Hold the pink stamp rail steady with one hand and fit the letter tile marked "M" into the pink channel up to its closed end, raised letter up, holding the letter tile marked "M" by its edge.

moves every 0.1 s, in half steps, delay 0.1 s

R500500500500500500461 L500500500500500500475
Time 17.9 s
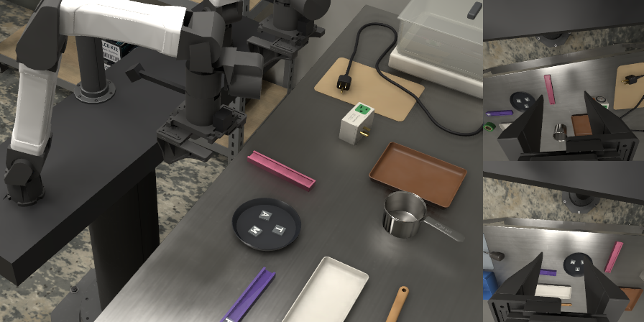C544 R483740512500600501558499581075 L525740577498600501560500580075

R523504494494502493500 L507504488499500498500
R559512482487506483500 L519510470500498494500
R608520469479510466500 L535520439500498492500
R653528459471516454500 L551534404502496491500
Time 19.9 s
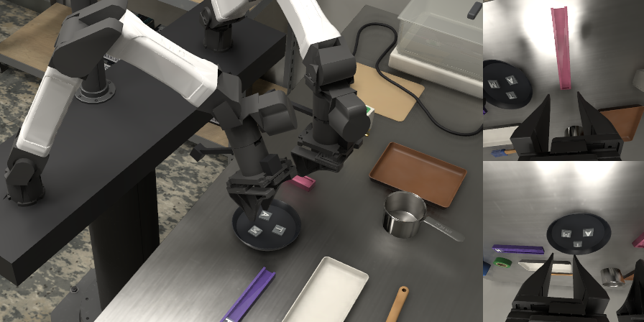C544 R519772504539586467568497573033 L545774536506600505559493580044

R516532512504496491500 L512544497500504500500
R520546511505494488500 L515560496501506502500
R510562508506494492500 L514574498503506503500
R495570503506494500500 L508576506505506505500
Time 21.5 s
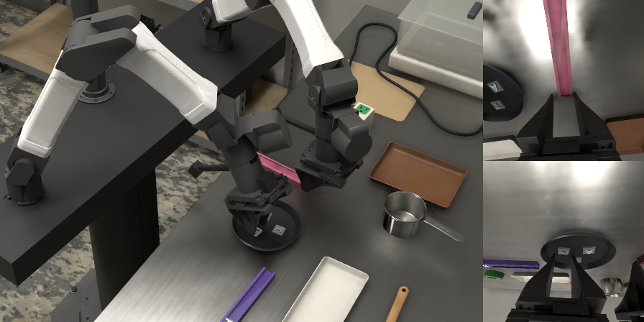C544 R519783504542585469567493574030 L548785535506600505561492579038

R483536498 L500534515
hold
hold
hold
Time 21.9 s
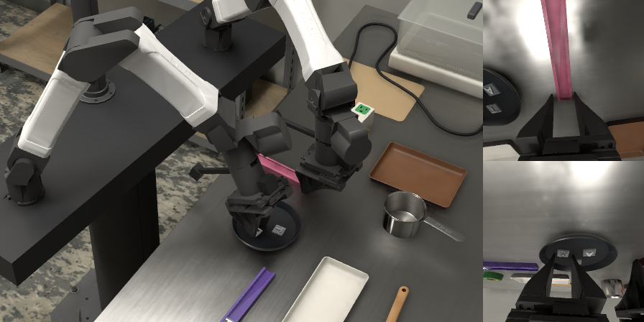C544 R519784504542585469567493574030 L548786536506600506560492579038

R492504500501502502500
R496484501500500500500
R492494500501500504500
R486508502500500508500
R482518501501500510500
R478526502501500512500
R475526500
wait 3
R473524501 L501524512506498500495
R471524501502500514495 L501524512506498500490
R471526501
R471528501502500514487
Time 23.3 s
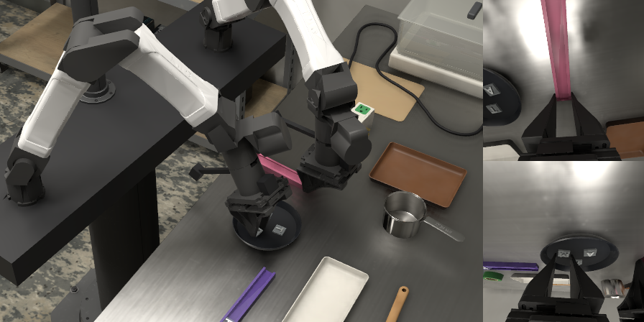C544 R519784504542585469567494574025 L548786536506600506560491579028

hold
hold
R472528503502500514500
R472528503502500514492
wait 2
R471528501502500514510
R471528501502500514509
R471528501
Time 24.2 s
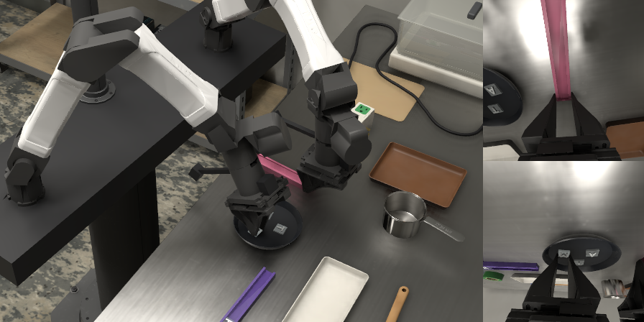C544 R519784504542585469567494574029 L548786536506600506560491579028

hold
R478512502503500510500
R488486501501500502500
R494474502501500498500
R494474502
R490488501501500502500
R484512502502500508500
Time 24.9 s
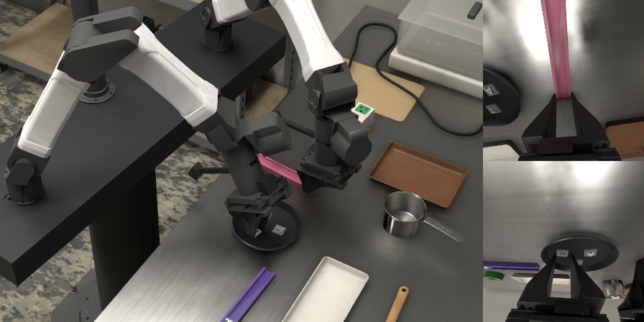C544 R519783504542585469567494574028 L548786536506600506560491579028

R478530502501500512500
R478534502501500512500
R480534503501500512500
hold
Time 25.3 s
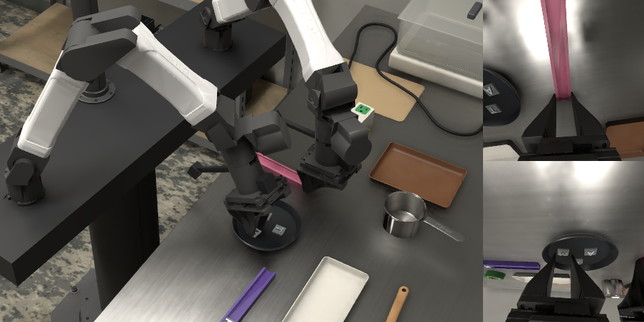C544 R518783504541586469567495574028 L548786536506600506560491579028

hold
R484528500503500510485
hold
hold
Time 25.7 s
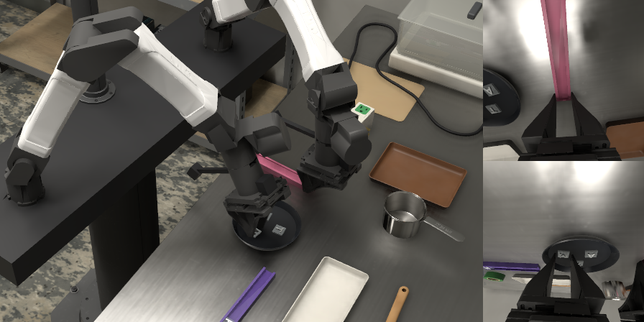C544 R518784504541586469567495574019 L548786536506600506560491579028

hold
hold
R482528503501500510492
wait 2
R483506505502492508500 L493518514508494506500
R482486509504480507500 L489512520509490512500
R480474524506466507500 L485510529513484517500
R474462542508452508500 L486506539514480523500
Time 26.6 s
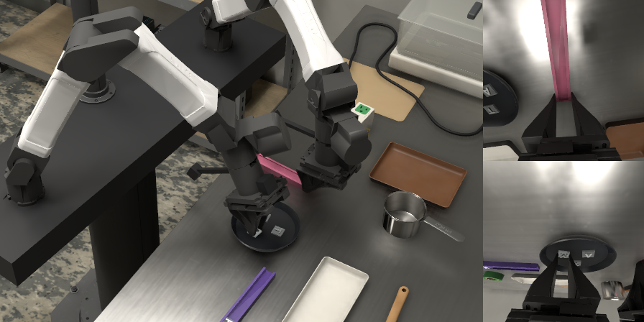C544 R517784504541586471564495577019 L547786537504600508559491580028

R473450563508440506500 L491504544517472526500
R476444581509430502500 L496500547518468530500
R476448602509420502500 L500500548518462530500
R474458619511412501500 L501500549519460532500
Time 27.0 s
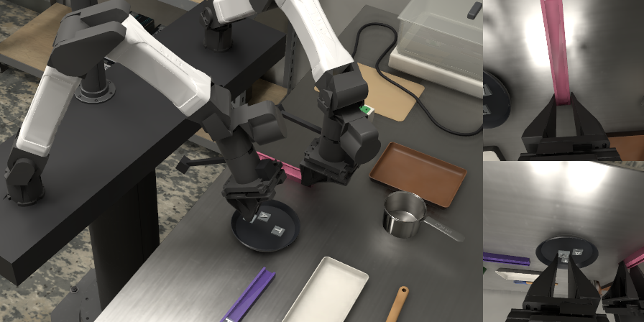C544 R516777513546587486541493591019 L547785542492599513550492586028

R474460625508410500500 L503504549517460531500
R476464627508408500500 L506506544516462529500
R472482626509410504500 L508508537513468525500
R467502623508410508500 L508508531510472520500
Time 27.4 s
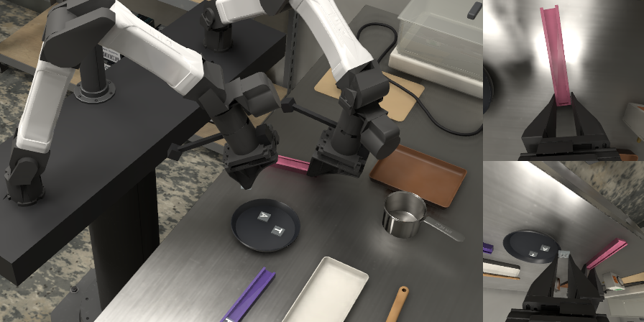C544 R513773531547588508503489599019 L550785548478596517536492593028

R472508619508414506500 L509512527509478516500
R480508617507418504500 L509516525509482512500
R486514609505426505500 L507518519507486511500
R487518599505432505500 L507520517508490506500
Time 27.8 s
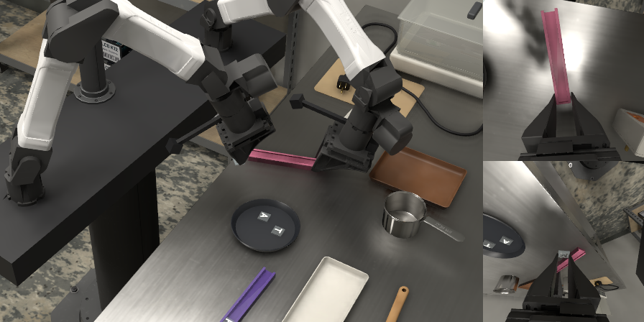C544 R510773546541588525470487594019 L551784550472595516528492596028

R492518585505442503500
R496520569504450501500 L506520515507496502496
R500522554502460501500
R503524543502468501500 L506520513507496502492
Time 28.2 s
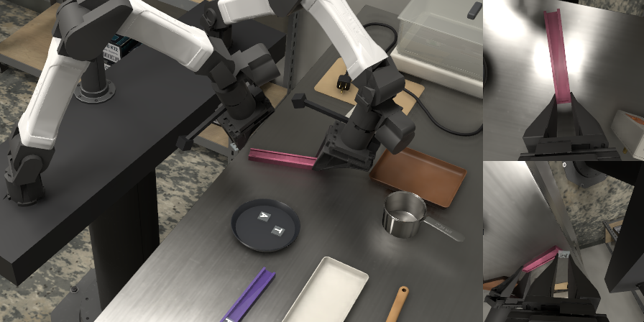C544 R509775558532587537446485583019 L551784551470594515526493596026

R508524529501478502500
R507520519
R505516511 L504520514506498500504
hold
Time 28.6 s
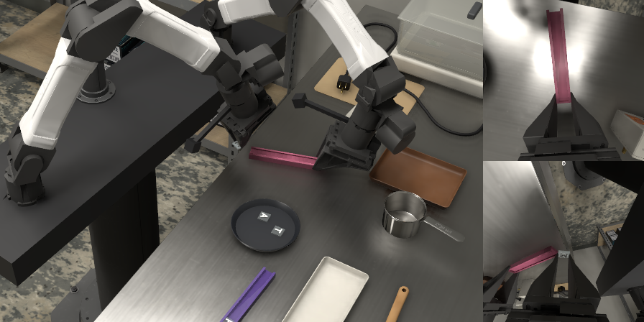C544 R510778562529587540439485578019 L551784551470594515526493596025

R502508508501496502500
L505520511
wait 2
R498508501500496506500
R497510497501496510500
R501510496501496512500
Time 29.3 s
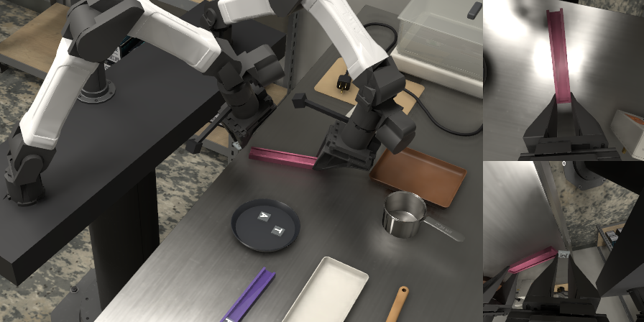C544 R511778561528587540438485577019 L551784551470594515526493596025

R505510497
R510510497502496508500
R514510498
R512508499501498504500
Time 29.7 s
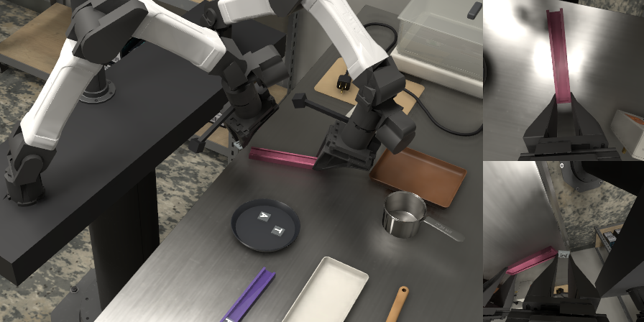C544 R512778561525588540438483577019 L551784551470594515526493596025

hold
hold
hold
R510516497498500499500
R517522495497502495500
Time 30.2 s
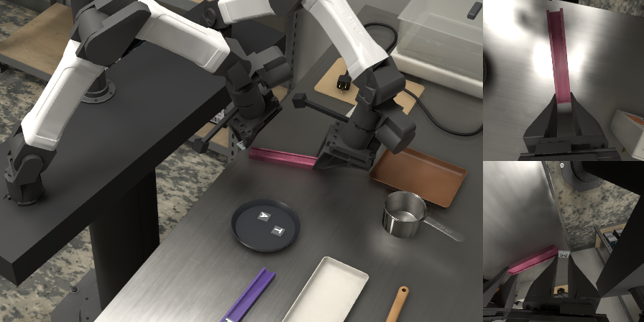C544 R513778561525588540438483577019 L551784551470594515526493596025

R517528495497502497500
R514534498498500499500
R510534497500498500500
R510530499500496500500
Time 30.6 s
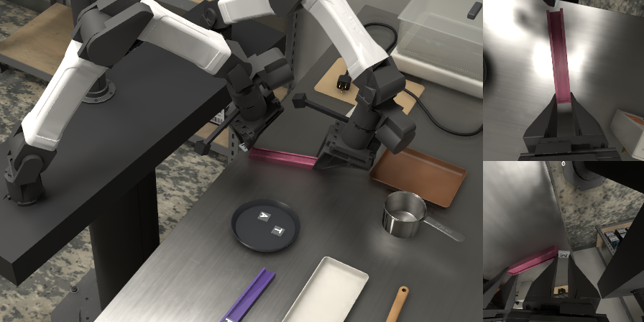C544 R514780561526588540438483577019 L551784551470594515526493596025

R516520506502486493500
R523510510504474484500
R526500512502454477500
R527490507500436469500
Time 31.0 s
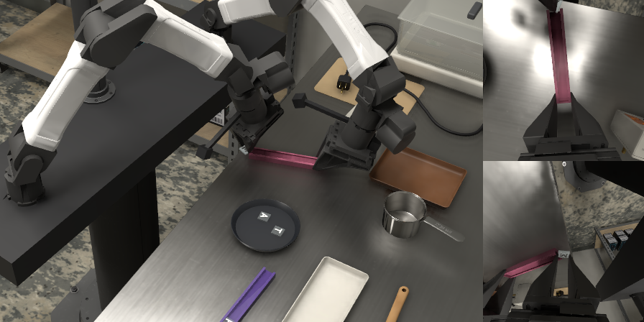C544 R515781562526587542432485572019 L552784551470594515526493596025

R528484503496424464500
R531476500495418460500
R535474499497422457500
R540472495499428459500
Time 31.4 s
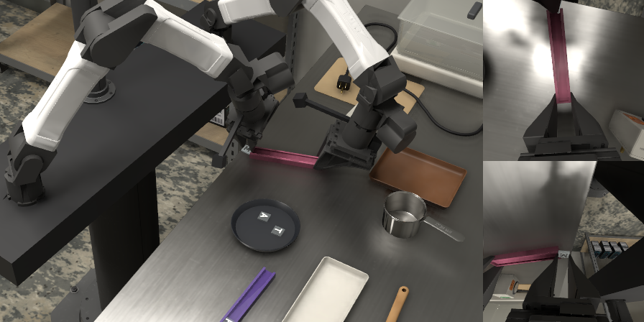C544 R515781561520586547412495547019 L552784551470594516525492596025

R546470494502446462500
R551470490503466466500
R559474488502486470500
R567478486500500471500
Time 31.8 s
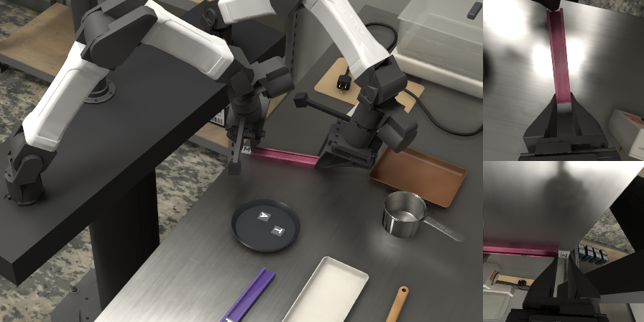C544 R515781561515584552404500529019 L552784551470594515525492597025

R569486486
R569492486499504473500
R569492486
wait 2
R549484499503522487500
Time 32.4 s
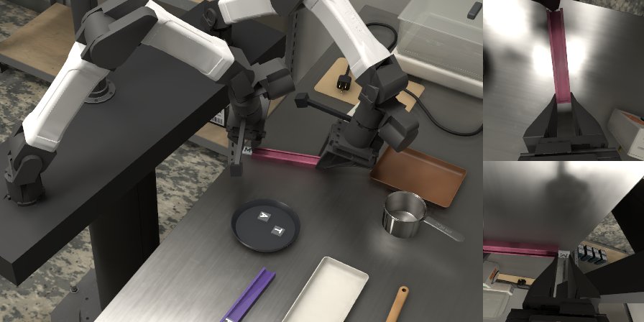C544 R515781560516584552404500529019 L552784551470594515524492597025

R534478510506542498500
R527478509504558507500
R520480507503566512500
R518482506501566512500
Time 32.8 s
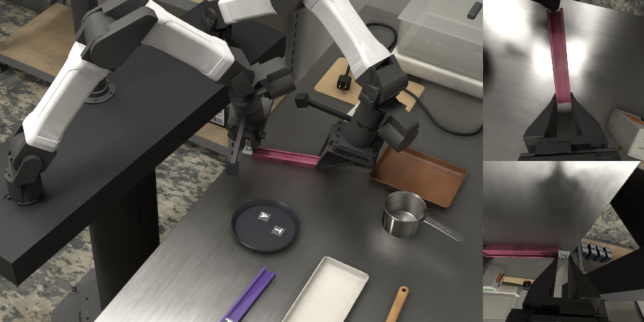C544 R515781561519585550409495542019 L552784551470594515524492597025

R516486504501564512500
R509502504499556513500
R502516506497544513500
R502518508498528509500
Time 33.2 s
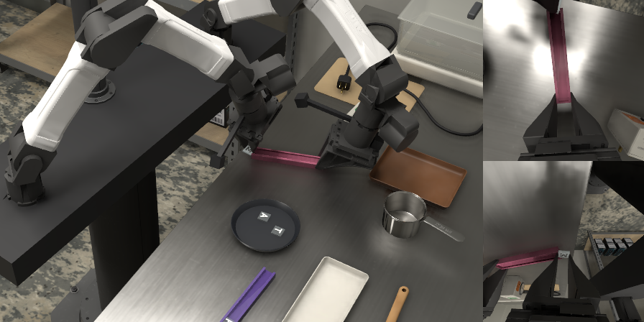C544 R516781562525586544424489564019 L552784551470594515524492597025

R503516512501512504500
R504514515500502500500
R504514515
hold
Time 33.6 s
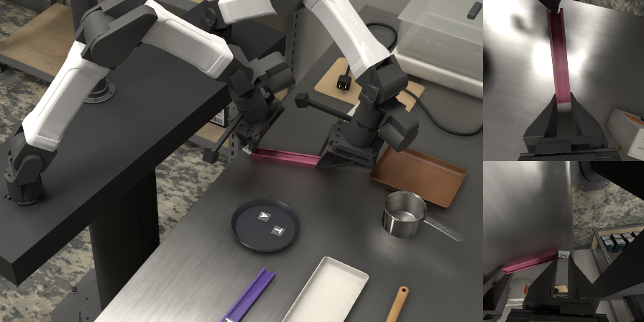C544 R516781562526587543429487569019 L552784551470594515524492597025

hold
R505514509502500499500
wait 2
R503514512501490496500
R503514512498480494500
R505516503497464488500
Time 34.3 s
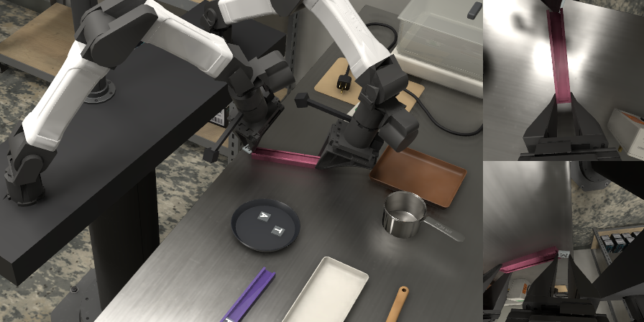C544 R516781563526586543428488568019 L552784551470594515524492597025

R507516496494450485500
R511514493494438479500
R514512492495432474500
R519508495497430472500
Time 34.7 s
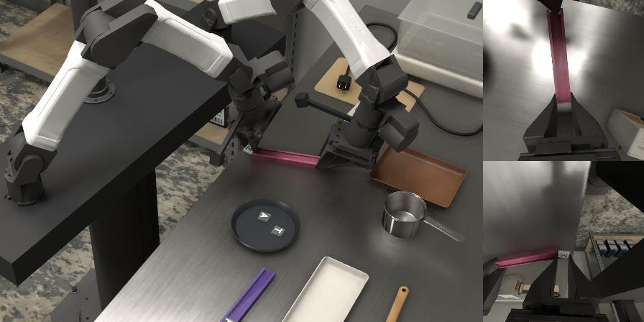C544 R516782562524586545416495554019 L552784551470594515525492597025

R523506494499432471500
R529504492499444473500
R537502490501460473500
R547498491501478475500
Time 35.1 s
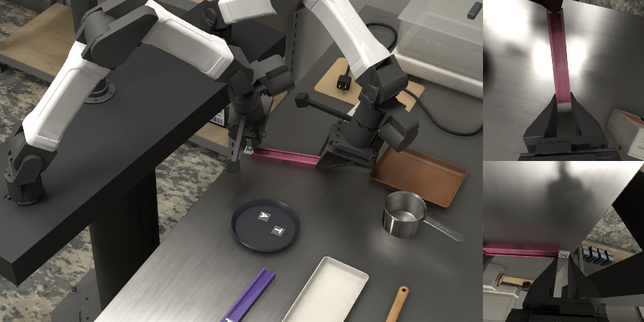C544 R516782561518585550405501532019 L552784551470594515525492597025

R554496492504494478500
R554496494505502480500
R556496493503504481500
hold
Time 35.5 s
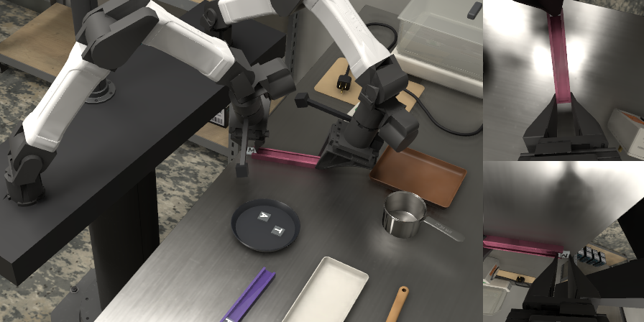C544 R517782561517584552403505524019 L552784551470594515525492597025

hold
R556496493503504481509
R556496493504504482500
R558496493502506485509
R560494492502506485509
